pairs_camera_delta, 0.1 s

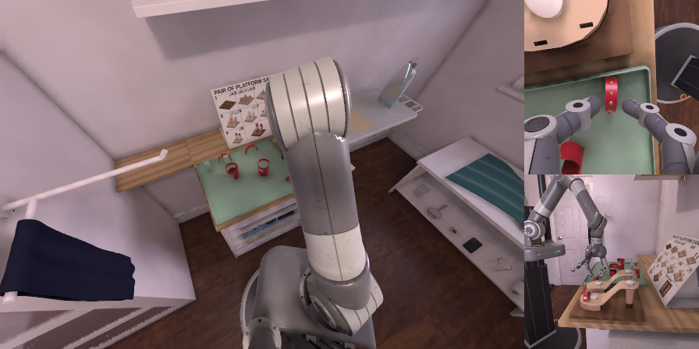R 143 -3 856, 1 62 79, 22 77 -60, 26, tips 0 -26 176, 30 124 157, 0 23 178, -30 125 157. Camera 756, 0 -57 -82

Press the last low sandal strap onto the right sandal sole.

position x=+1 y=+5 z=+7 rotation rx=+0.1 ry=+0.0 rz=+0.0 grip=-9 thumb thumb_x=+0 thumb_y=+4 thumb_z=+0 index index_x=+0 index_y=+0 index_z=+0 middle middle_x=+0 middle_y=-4 middle_z=+0 ring ring_x=+0 ring_y=-1 ring_z=+1
